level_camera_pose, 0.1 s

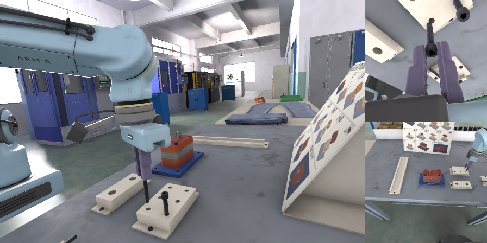R -84 140 323, 0 100 0, 59 0 -81, 11. Camera 237, -1 18 98, 100 8 0
R479535331500600500559500419011

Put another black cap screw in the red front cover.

R479529335500600500576500434000
